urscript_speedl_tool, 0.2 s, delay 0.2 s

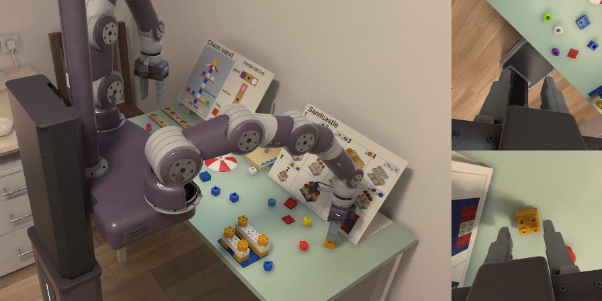R 402 1005 1077, 0 100 -1, -34 -1 -94, 42. L -180 733 1362, 0 100 1, 95 0 -32, 41. Base. Camera 1057, 4 56 83, 100 -7 0

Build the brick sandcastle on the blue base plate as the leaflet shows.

speedl(in_tool([0.000, -0.001, 0.059, 0.00, 0.00, 0.00]), a=5) # right
rq_move(142) # right
speedl(in_tool([0.001, 0.001, 0.000, 0.00, 0.00, 0.00]), a=5) # left
rq_move(143) # left
set_base([0.000, 0.000, 0.00])
